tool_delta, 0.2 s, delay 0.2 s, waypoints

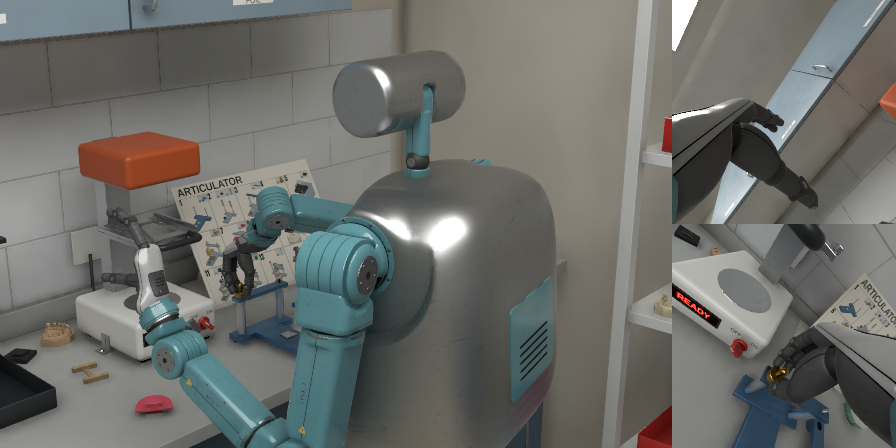R -206 717 1868, 0 100 0, -66 0 75, 18, tips 13 30 124, 24 64 125, 6 63 125. L -376 499 1505, -80 -22 56, -24 97 5, 96, tips 15 12 123, 21 -106 124, 4 -106 125. Base. Camera 1735, 0 29 96, 100 1 0

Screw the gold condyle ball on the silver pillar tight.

R501500498500500488503t500498500i500502500m500502500 L500500500 B500500500
